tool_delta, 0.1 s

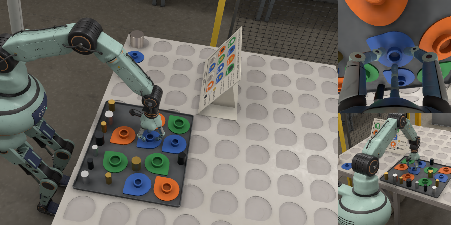R 7 1259 998, 0 100 0, 78 0 63, 47, tips 0 -31 146, 27 16 147, -27 16 147. Base. Camera 1292, 5 74 67, 100 -7 0

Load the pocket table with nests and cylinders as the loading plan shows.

R500500504500500500493t500503500i497498499m503498499
